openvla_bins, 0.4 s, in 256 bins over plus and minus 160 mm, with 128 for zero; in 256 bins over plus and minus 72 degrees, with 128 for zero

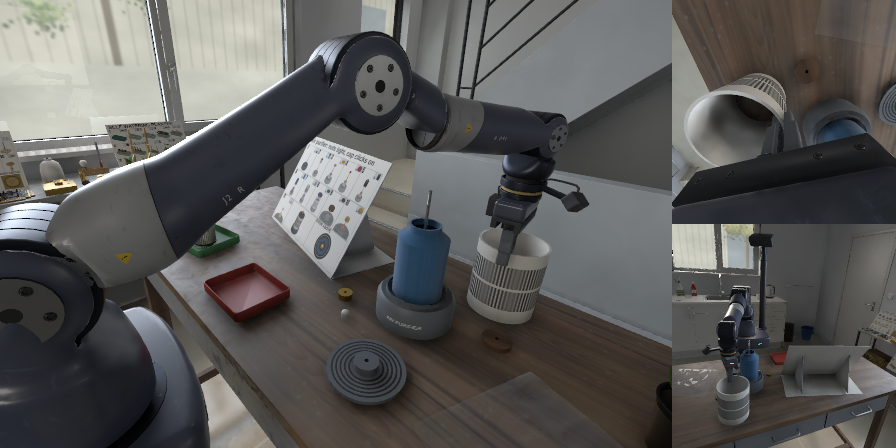R 312 63 623, -3 92 40, -65 29 -70, 4. Base. Camera 438, 3 -92 -40

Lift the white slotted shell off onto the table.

128 129 129 128 128 128 60 128 128 128
